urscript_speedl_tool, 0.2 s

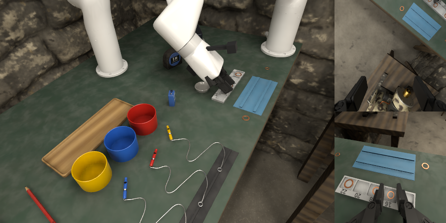R 146 433 566, 66 71 -25, -36 0 -93, 26. L 423 240 415, -15 99 -7, -5 7 100, 89. Camera 470, -6 69 72, 100 9 0

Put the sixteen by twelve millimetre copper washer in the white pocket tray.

speedl(in_tool([0.012, 0.001, -0.012, 0.00, 0.00, 0.00]), a=5) # right
rq_move(180) # right
speedl(in_tool([0.000, 0.000, 0.000, 0.00, 0.00, 0.00]), a=5) # left
rq_move(0) # left
